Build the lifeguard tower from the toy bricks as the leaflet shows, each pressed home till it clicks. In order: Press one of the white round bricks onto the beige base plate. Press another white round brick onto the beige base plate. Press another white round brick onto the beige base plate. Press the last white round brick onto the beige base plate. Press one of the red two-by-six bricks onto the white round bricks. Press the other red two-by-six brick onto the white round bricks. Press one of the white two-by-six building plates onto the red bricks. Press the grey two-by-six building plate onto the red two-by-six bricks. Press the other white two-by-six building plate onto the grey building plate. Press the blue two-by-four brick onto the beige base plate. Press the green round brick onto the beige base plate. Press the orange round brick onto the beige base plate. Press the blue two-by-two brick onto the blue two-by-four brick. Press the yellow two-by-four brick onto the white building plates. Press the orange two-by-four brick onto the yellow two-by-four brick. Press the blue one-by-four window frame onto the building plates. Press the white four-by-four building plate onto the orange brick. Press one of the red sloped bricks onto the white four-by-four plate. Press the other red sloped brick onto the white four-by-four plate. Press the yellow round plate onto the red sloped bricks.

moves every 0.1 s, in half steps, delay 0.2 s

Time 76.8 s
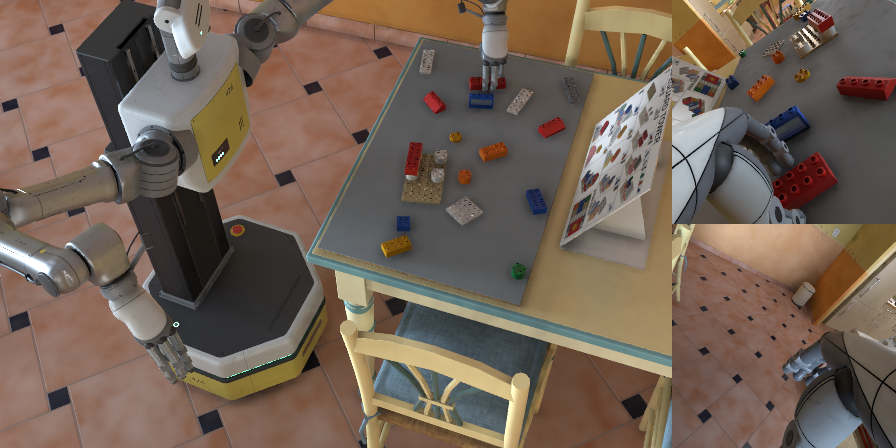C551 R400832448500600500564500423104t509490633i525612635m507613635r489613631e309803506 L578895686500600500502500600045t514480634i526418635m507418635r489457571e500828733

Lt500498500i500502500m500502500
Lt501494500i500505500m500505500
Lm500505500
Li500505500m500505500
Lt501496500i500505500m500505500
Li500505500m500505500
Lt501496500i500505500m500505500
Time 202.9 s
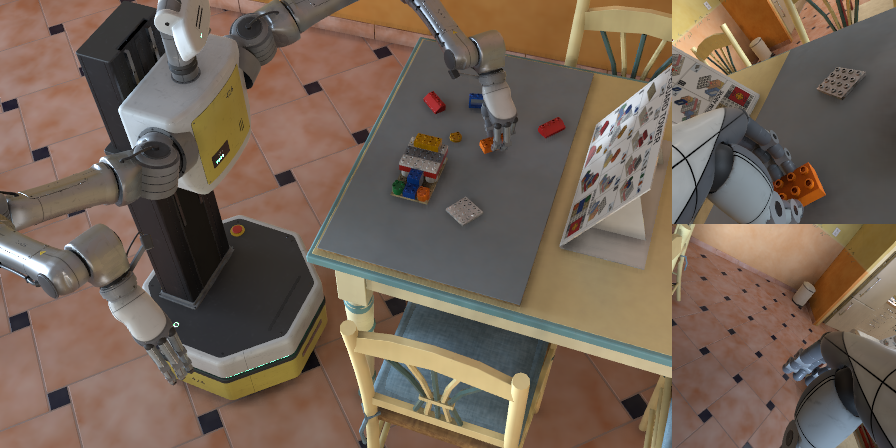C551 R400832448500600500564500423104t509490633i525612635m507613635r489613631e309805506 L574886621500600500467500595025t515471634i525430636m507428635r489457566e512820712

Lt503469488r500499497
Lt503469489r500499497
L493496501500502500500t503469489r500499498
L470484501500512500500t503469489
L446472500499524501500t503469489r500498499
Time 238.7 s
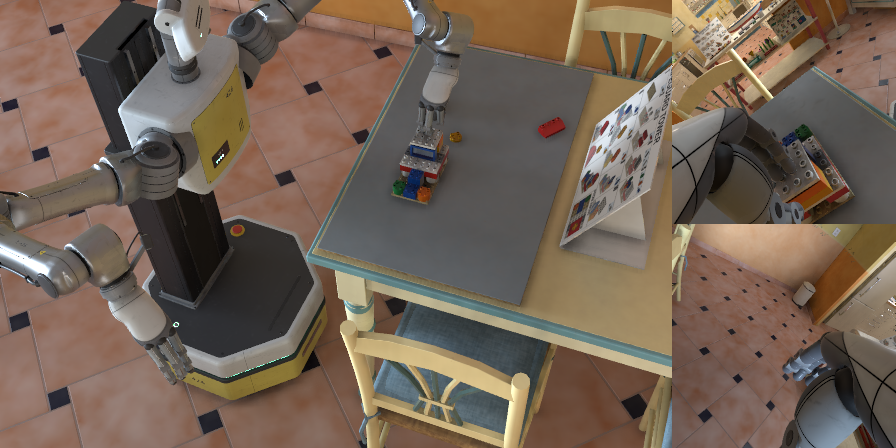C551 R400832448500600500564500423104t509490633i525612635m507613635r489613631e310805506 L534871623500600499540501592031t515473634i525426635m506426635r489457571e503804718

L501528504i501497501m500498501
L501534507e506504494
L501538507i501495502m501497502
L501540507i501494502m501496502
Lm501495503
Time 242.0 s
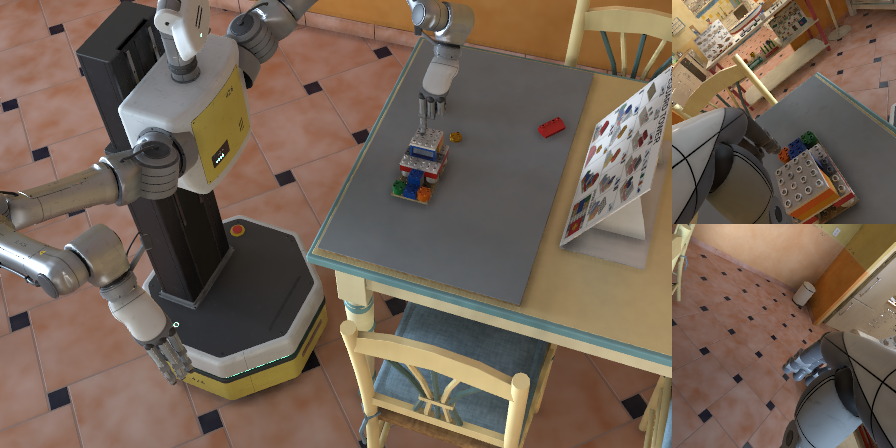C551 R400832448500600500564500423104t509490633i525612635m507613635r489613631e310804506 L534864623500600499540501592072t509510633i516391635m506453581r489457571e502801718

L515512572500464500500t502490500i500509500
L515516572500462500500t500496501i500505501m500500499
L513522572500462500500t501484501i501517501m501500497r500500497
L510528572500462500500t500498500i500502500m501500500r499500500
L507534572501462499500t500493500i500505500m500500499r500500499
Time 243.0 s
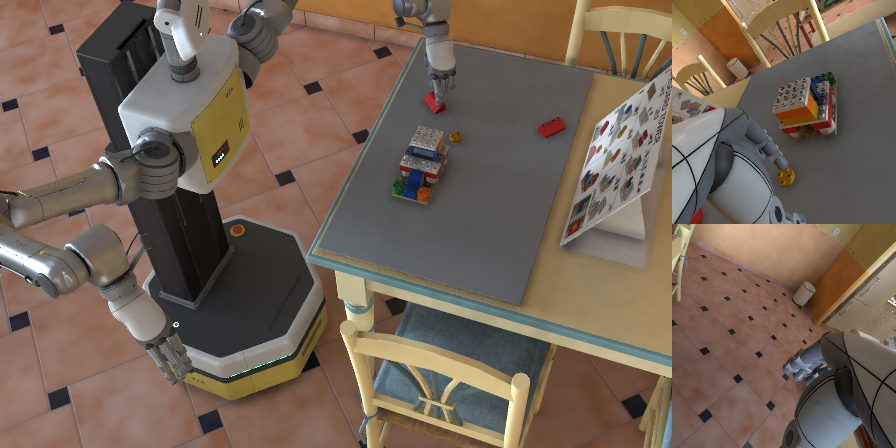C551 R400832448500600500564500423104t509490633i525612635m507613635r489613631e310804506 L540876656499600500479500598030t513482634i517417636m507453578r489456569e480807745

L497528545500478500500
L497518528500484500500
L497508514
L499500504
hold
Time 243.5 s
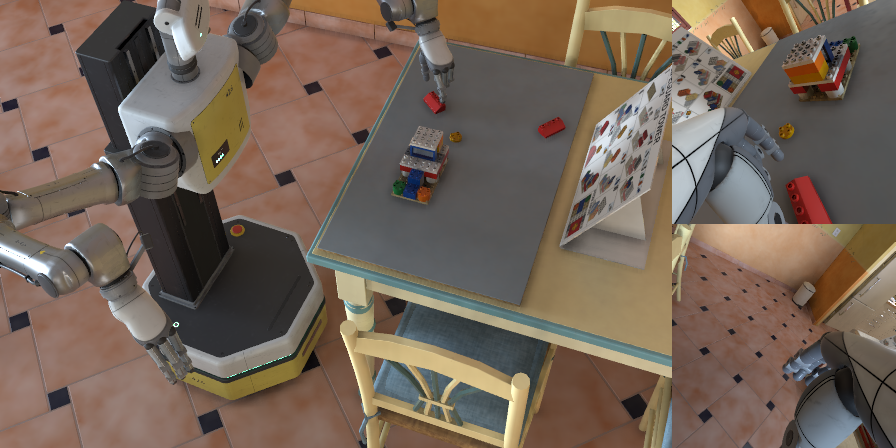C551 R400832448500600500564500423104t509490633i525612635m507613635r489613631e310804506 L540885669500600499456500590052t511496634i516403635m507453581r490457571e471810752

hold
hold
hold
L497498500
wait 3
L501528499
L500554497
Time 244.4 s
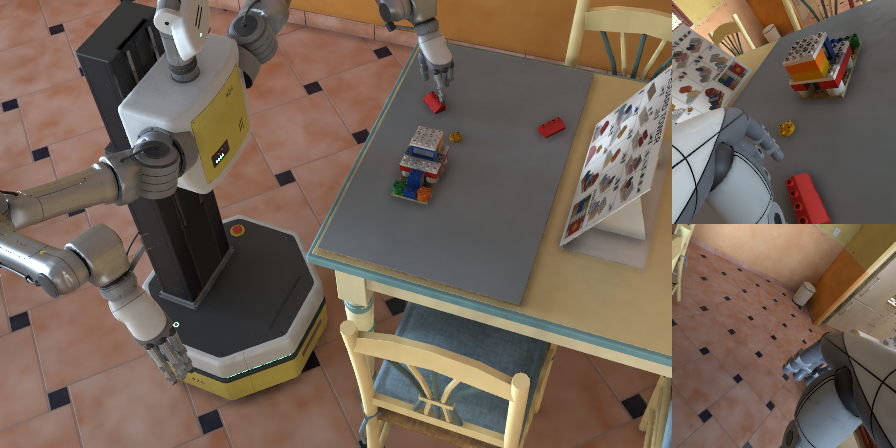C551 R400832448500600500564500423104t509490633i525612635m507613635r489613631e310804506 L540885669500600500456500590052t511496634i516403635m507453581r490457571e470810752

L499556499
L499536501
L499520501
L499510501
L499504501
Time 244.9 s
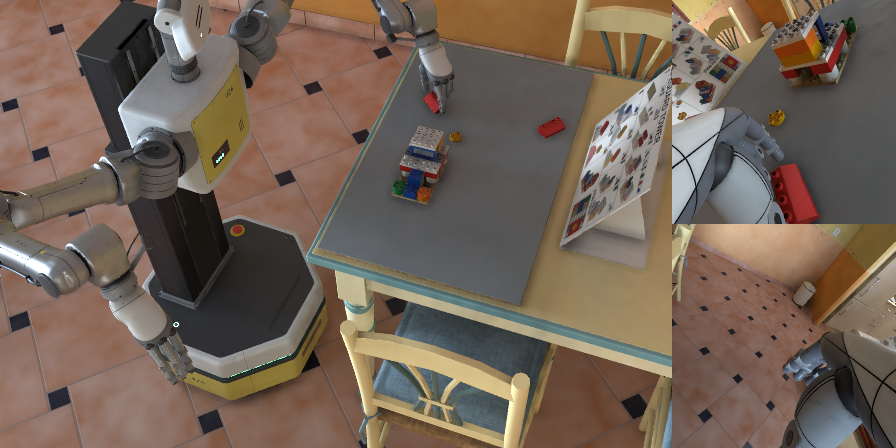C551 R400832448500600500564500423104t509490633i525612635m507613635r489613631e310804506 L540895669500600500456500590052t511496634i516403635m507453581r490457571e474811750

hold
hold
Lt501498500i500502500
Lt501494500i500506500
hold
Lt501495500i500506500
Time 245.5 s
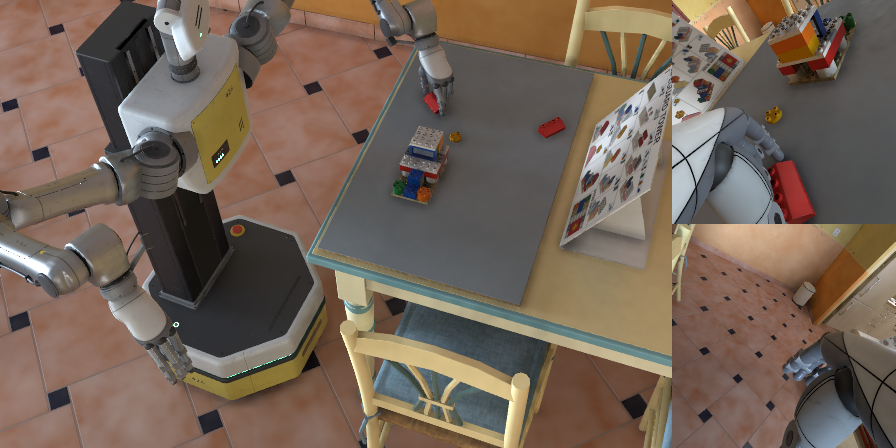C551 R400832448500600500564500423104t509490633i525612635m507613635r489613631e310804506 L540896669500600500456500590051t511495634i516403635m507453581r490457571e474811750

Lt501495500i500505500
Li500505500
Lt501496500i500505500
Lt500494500i500507500m500500499
Lt501481499i501519498m500500497r500500497
Lt502468495i503531494m500500496
Lt503465493i504534492r500500497
L499492501t503465492i504535491m500500497r500500497
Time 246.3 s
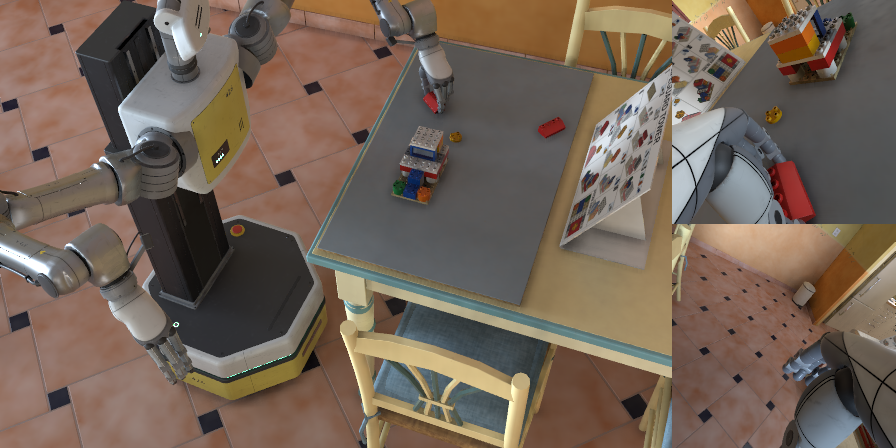C551 R400832448500600500564500423104t509490633i525612635m507613635r489613631e310804506 L540896669500600500456500590039t512488634i516413635m507453579r490457571e474811750

L499482501t502465492m500500497r500500497
L499468501t503465492m500500497r500500497
L500458500t503466492m500500497r500500497
L499450499t503466492m500500497r500499497
L499448501t503466492m500500497r500499497
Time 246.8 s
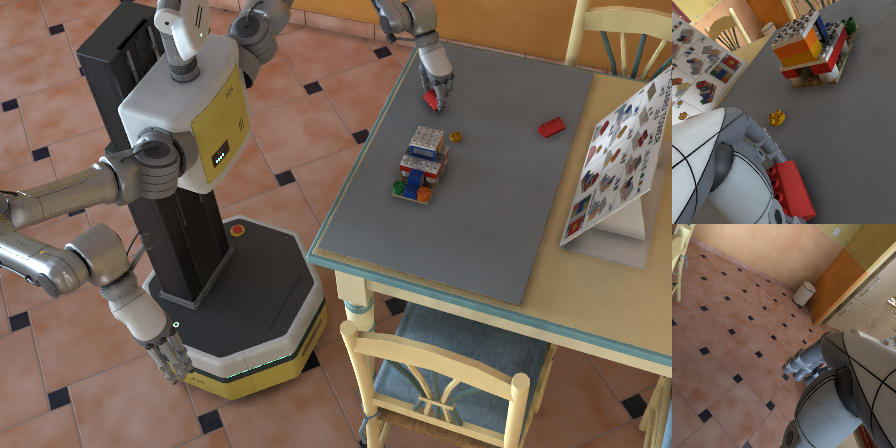C551 R400832448500600500564500423104t509490633i525612635m507613635r489613631e310804506 L540893669500600500456500590037t513486634i517413636m507453574r490457566e473811751

L499464501t503466492m500500497
L499486501t503466492m500500497r499499498
Lt503466492m500499498
Lt503466492m500499498r499499499
L499498496t503466492m500499499r500498499
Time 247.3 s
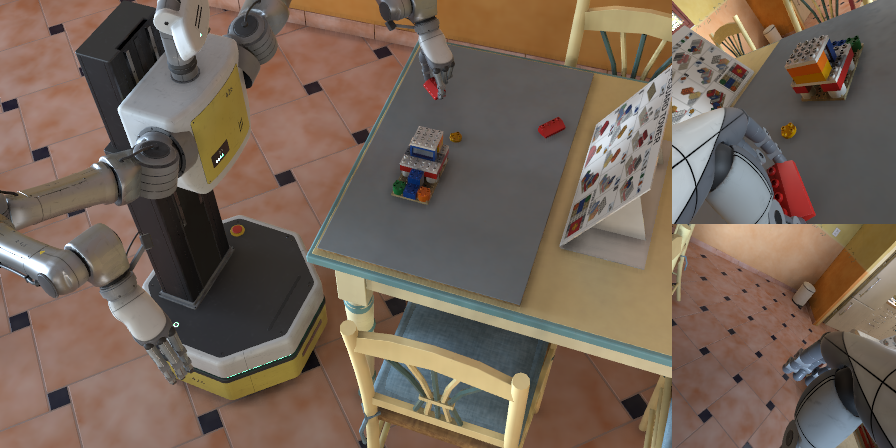C551 R400832448500600500564500423104t509490633i525612635m507613635r489613631e310804506 L540884669500600500456500590037t513486634i517413636m507453570r490455562e471810752

L499486473500492500500t503466492
L500474446501482499500t503466492
L499464422501472499500t503465492
L495460409499468499500t503466492
L490456402499466499500t503466492
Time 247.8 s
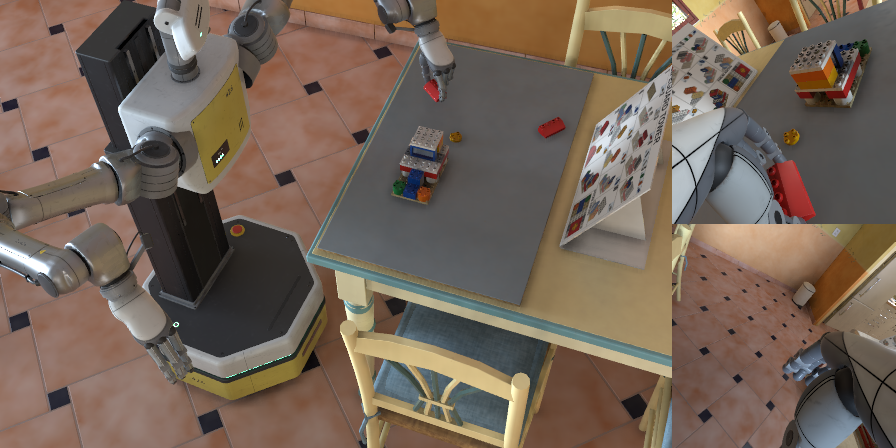C551 R400832448500600500564500423104t509490633i525612635m507613635r489613631e310804506 L540881663500600500451500587037t513486634i517413636m507452568r489453560e473809750

L488454402499464499500t503466492
L483454404499464499500t503465492
L479458405499464499500t503465492e565480429
L475468404499464499500t503466492
L472482407499464499500t503466492
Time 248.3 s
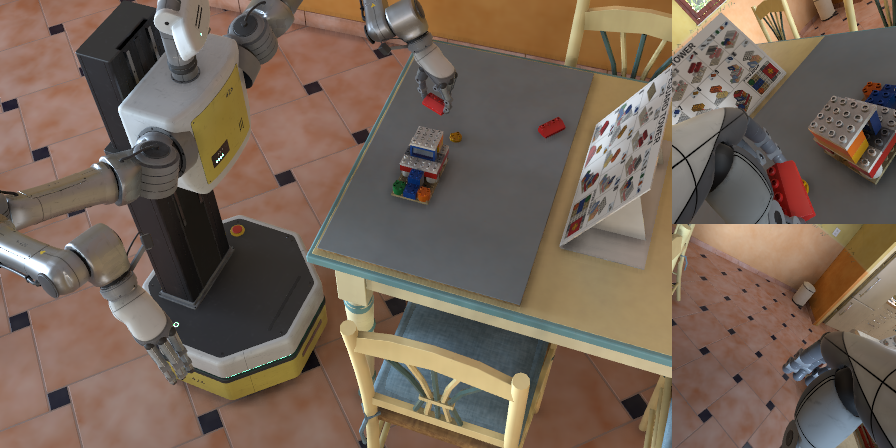C551 R400832448500600500564500423104t509490633i525612635m507613635r489613631e310804506 L538871639500600501427500568037t513486634i517413635m507452568r489453560e488808739

L472492418499468499500t503465492
L475498432499472499500t503465492
L479502450499480499500t503465492
L485506467500486500500t503466492
L490506484t503466492
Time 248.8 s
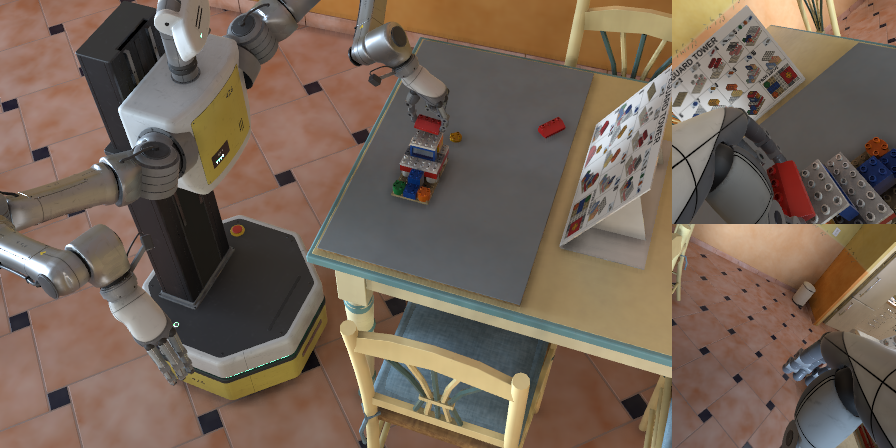C551 R400832448500600500564500423104t509490633i525612635m507613635r489613631e310805506 L532866616501600500410501543037t513486634i517413635m507452568r489453560e504804717

Lt503465492
Lt503465492
Lt503465492
Lt503466492
Lt503466492
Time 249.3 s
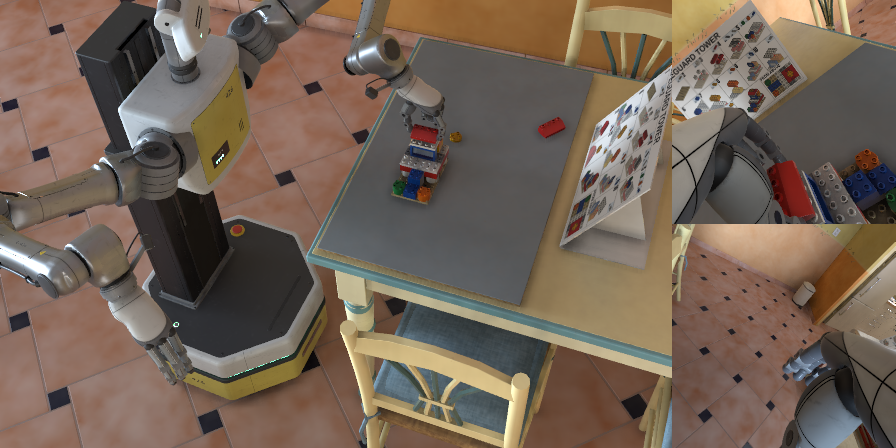C551 R400832448500600500564500423104t509490633i525612635m507613635r489613631e310805506 L530867611501600500407501538037t513486634i517413635m507452568r489453560e507804710

L499504504t503465492
L500514506t503465492e501502501
L500518506t503465492
L499514504t503466492
L499510504t503466492
L499506501t503465492
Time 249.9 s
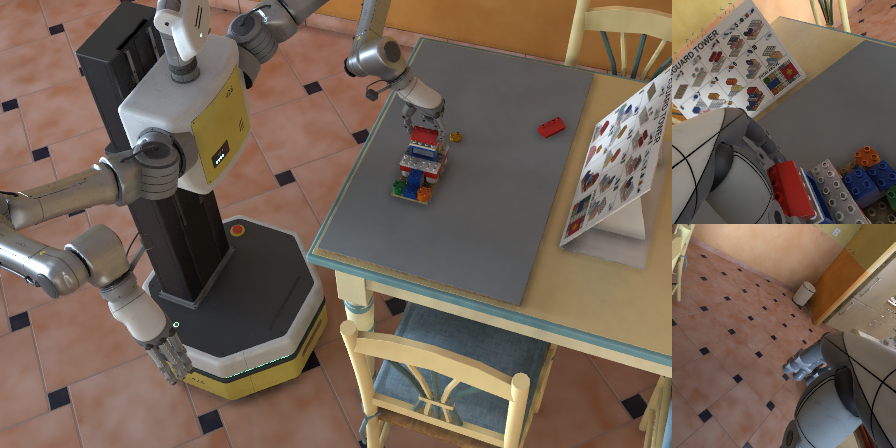C551 R400832448500600500564500423104t509490633i525612635m507613635r489613631e310804506 L530870612501600500407501538037t513486634i517413635m507452568r489453560e508804711

L499504501t503465492
Lt503465492
Lt504465492
Lt504466492
Lt504465492
L499504504t504461490i503539489
L499506504t504460490
L500510503t504460490i504540489
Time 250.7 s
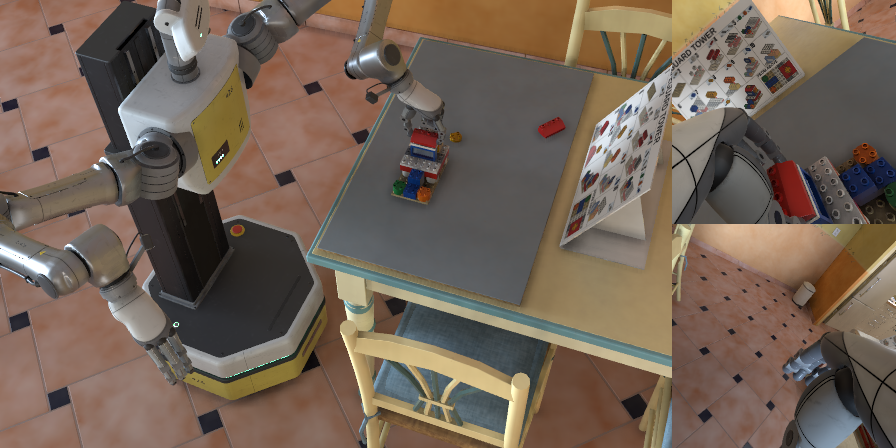C551 R400832448500600500564500423104t509490633i525612635m507613635r489613631e310804506 L530872612501600500407501538037t513486634i517413635m507452568r489453560e508805710

L500514503t504460490
L500518503t504460490
L500520503t504460490
L500524503t504460490
L501526504499500501500t504460490
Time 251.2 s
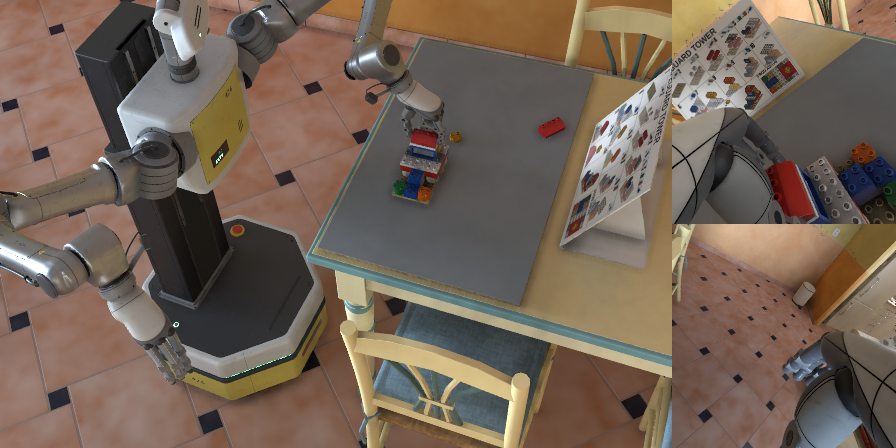C551 R399832448500600500564500423104t509490633i525612635m507613635r489613631e310804506 L530872612502600500407501538037t513486634i516413635m507452568r489453560e508806710

L501524504t504460490
L500524503t504460490
Lt504460490
Lt504460490
Lt504460490
L500516503t503461491i504538490
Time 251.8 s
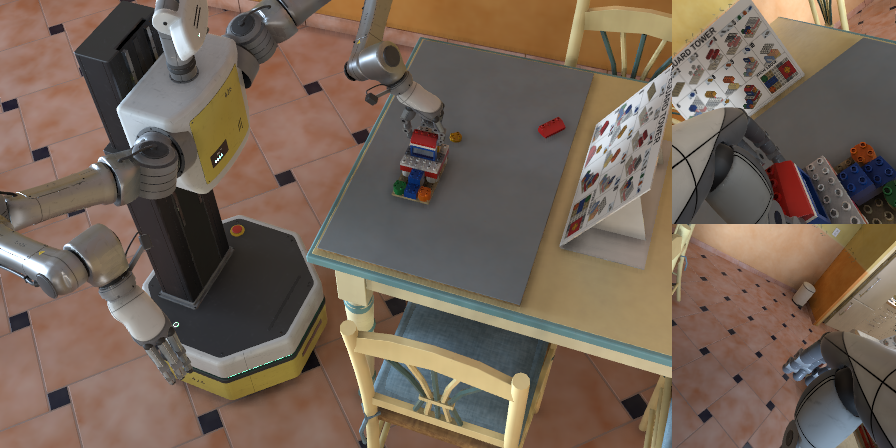C551 R399832448500600500564500423104t509490633i525612635m507613635r489613631e310804506 L530873612501600499407502538037t513486634i516414635m507452568r489453560e508807711

L500502503t503462491i504537490
L500496503t501481497i502520497
Lt500499500i501500500
L499496504t500501500
Li501499500
hold
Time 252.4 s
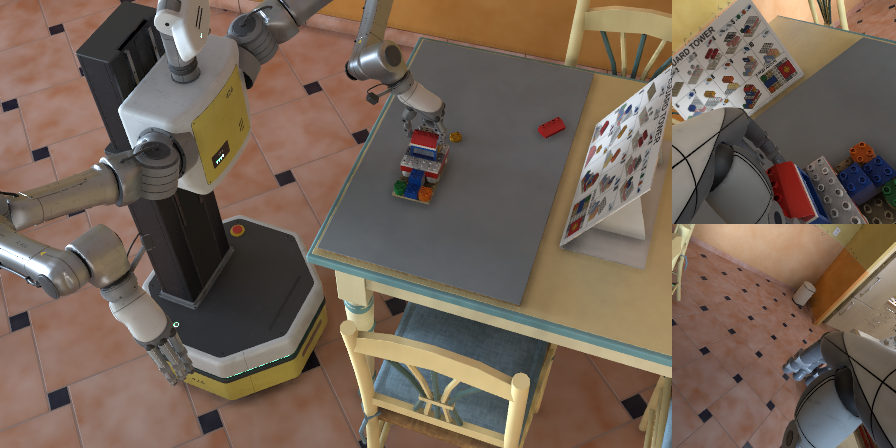C551 R400832448500600500564500423104t509490633i525612635m507613635r489613631e310805506 L530872612501600500407501538040t512488634i516412635m507452568r489453560e508806711

Lt500499500i500499500
Lt500503500i500496500m500500501
Lt499506500i500493500m500501506r500502505
Lt499505500
Lt500502500i500498500m500500506r500501506
L500494503m500500506r500501506
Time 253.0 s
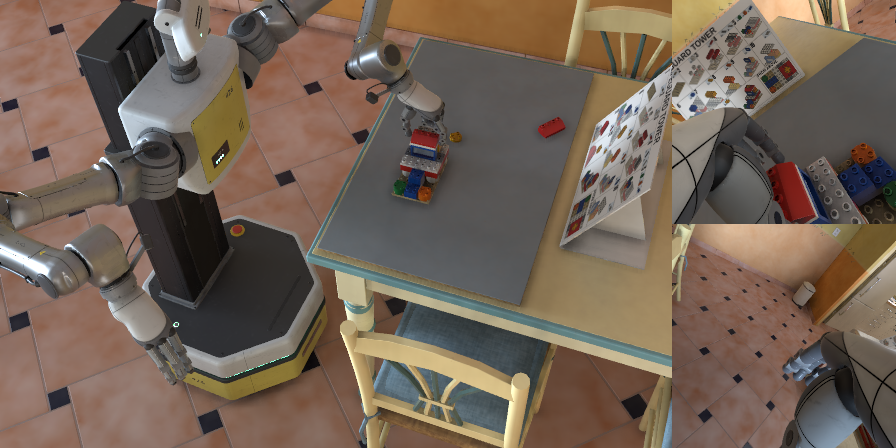C551 R400832448500600500564500423104t509490633i525612635m507613635r489613631e310804506 L530872612501600500407501538047t511493634i516406635m507452571r489454563e508806711

L499482501t500499500m500500506r500501505
L497466503r500502504
L497454503r500501502
L500458503e489474500
L500476503
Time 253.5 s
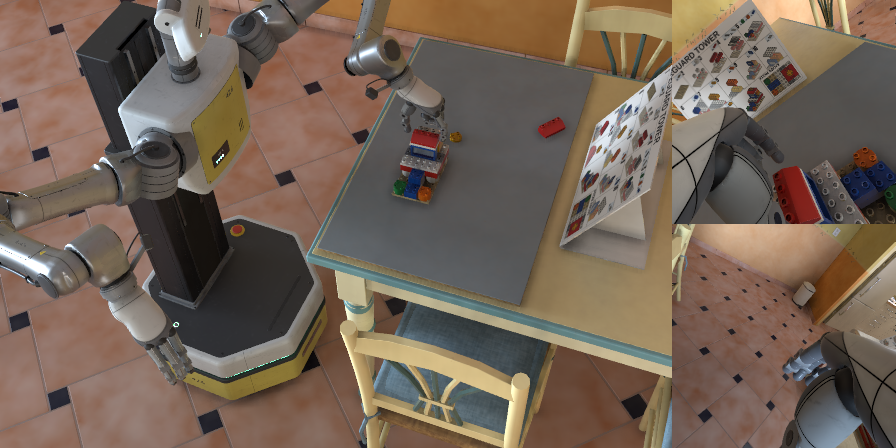C551 R400832448500600500564500423104t509490633i525612635m507613635r489613631e310804506 L530868612501600500407501538048t511493634i516405635m507453579r489456570e507804711

hold
hold
L499500501
hold
L513496507500496500500t500502500i500497500
L542492517500488500500
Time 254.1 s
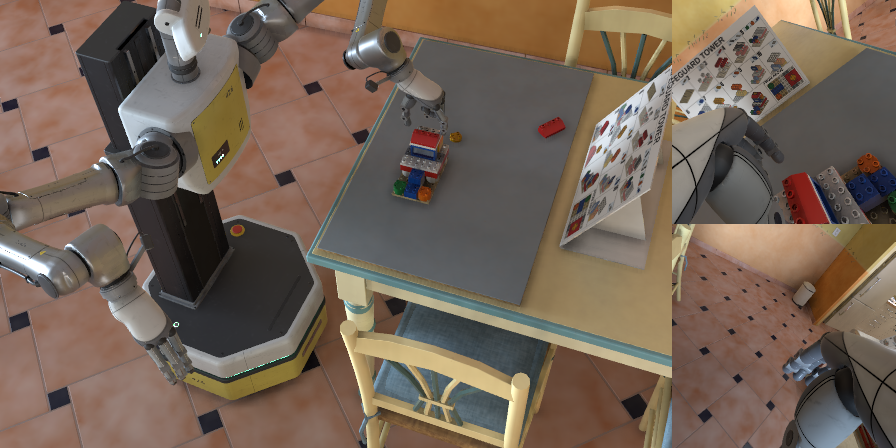C551 R400832448500600500564500423104t509490633i525612635m507613635r489613631e310804506 L530863612501600500407501538048t511493634i516405635m507453580r489457571e506801712

L572494527500478500500
L593502534500470500500t500501500
L605512537500468500500t500501500
L607522537499466499500
L605530537500466497500e517518480
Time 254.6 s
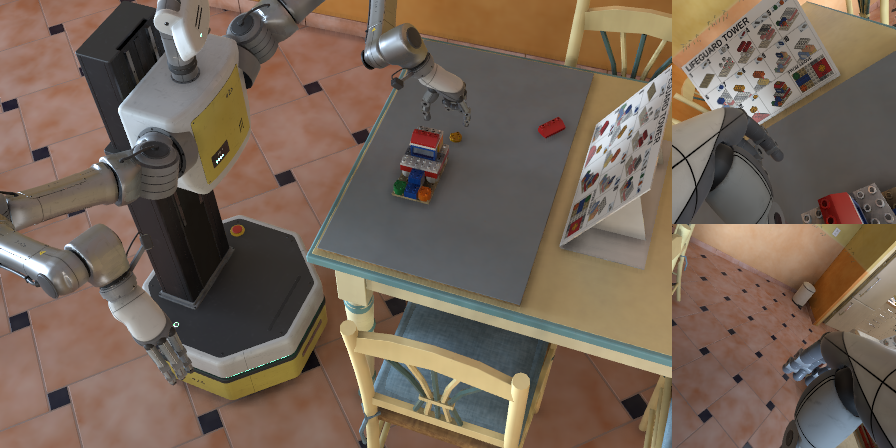C551 R400832448500600500564500423104t509490633i525612635m507613635r489613631e310804506 L546863617500600500402500522051t511495634i516403635m507453580r489457571e506802712

L605534537500468497500e518518476
L605534537500468497500e521522470
L603534538500466497500e523526466
L605534537500466497500
L605534537501468499500
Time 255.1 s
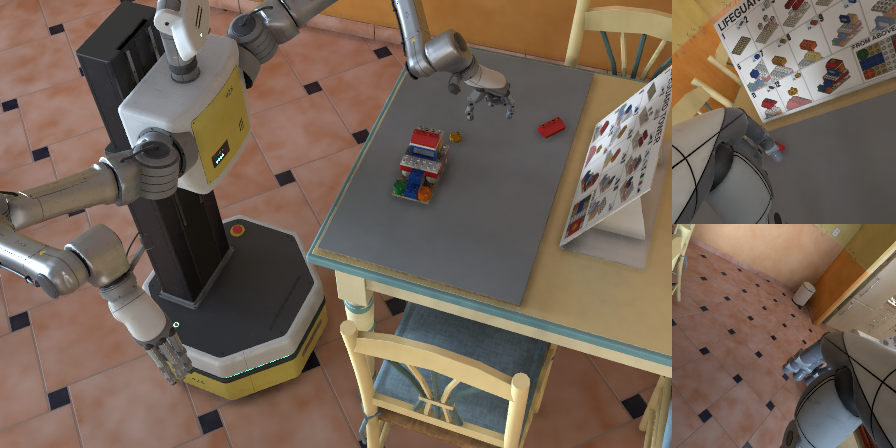C551 R400832448500600500564500423104t509490633i525612635m507613635r489613631e309804506 L573871626500600500400500493052t511496634i516403635m507453580r489457571e510807707

L605534537500468497500
L603534538500466497500
L597532536500468497500e524534436
L585528531500474497500
L568520526500480497500
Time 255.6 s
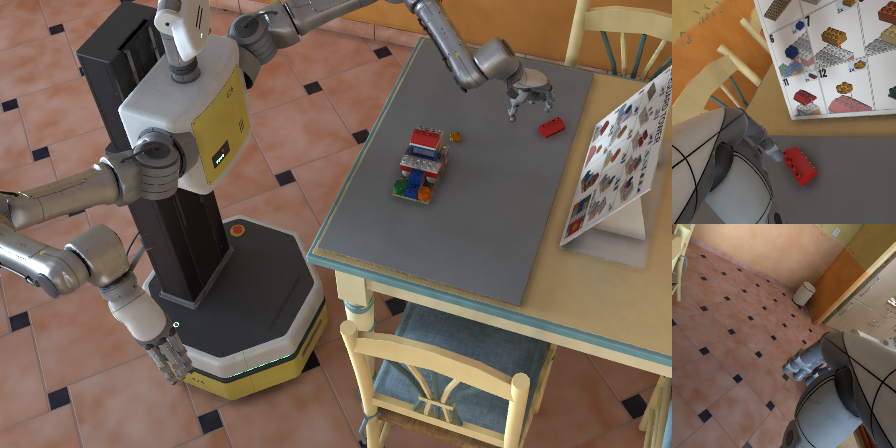C551 R400832448500600500564500423104t509490633i525612635m507613635r489613631e309805506 L600880635499600500407499464052t511496634i516403635m507453580r489457571e517815695

L551516520500484497500
L531510511501488496500
hold
L501500504
hold
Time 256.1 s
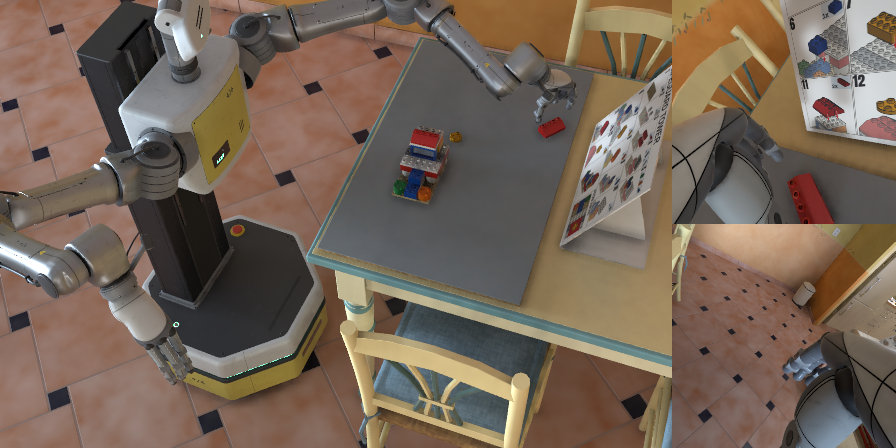C551 R400832448500600500564500423104t509490633i525612635m507613635r489613631e309804506 L614885640500600500413499450052t511496634i516403635m507453580r489457571e521822683

hold
hold
L499500499499502501500
L497504497
L497528497
L497552500
